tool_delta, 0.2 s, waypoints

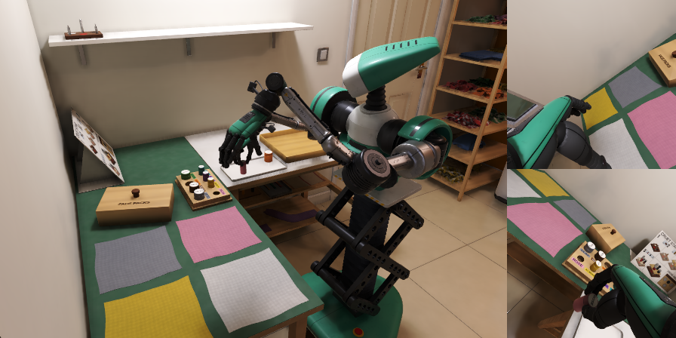R -44 697 1377, -1 100 0, -87 -1 -49, 18, tips 14 30 124, 23 61 125, 7 65 125, -10 43 56, -22 42 51. L -35 439 905, 0 100 -1, 86 0 50, 96, tips 15 12 123, 21 -106 124, 4 -106 125, -13 -107 122, -28 -104 102. Base. Camera 815, 0 47 88, 100 0 0

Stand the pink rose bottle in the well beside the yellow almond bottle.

R511533500500500501485t502518495i498491497m500491497r500499500l500500500 L500500500 B500500500
